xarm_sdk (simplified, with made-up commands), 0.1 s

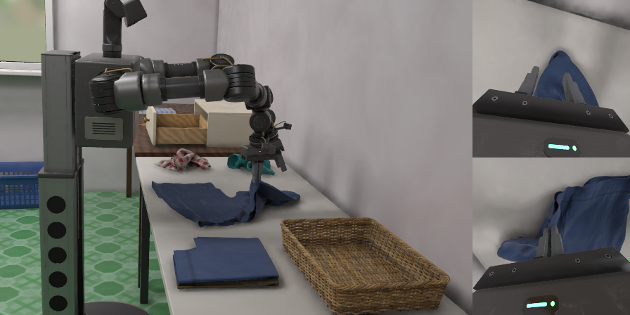R 552 -80 136, 0 0 -100, -95 -32 0, 3. L 683 134 129, 42 4 -91, 11 -99 0, 48. Base. Camera 246 -1867 666, 12 96 -24, 99 -11 6
right.set_servo_cartesian([552.3, -80.1, 136.4, -179.8, -0.3, -71.1])
right.set_gripper_position(25)
left.set_servo_cartesian([683.5, 134.3, 129.1, 179.9, -25.0, 6.2])
left.set_gripper_position(372)
base.move(0.0, 0.0, 0.0)

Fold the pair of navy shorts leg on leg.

right.set_servo_cartesian([543.1, -75.7, 143.3, -180.3, 0.0, -69.6])
right.set_gripper_position(28)
left.set_servo_cartesian([683.3, 134.3, 128.9, 179.9, -25.0, 6.2])
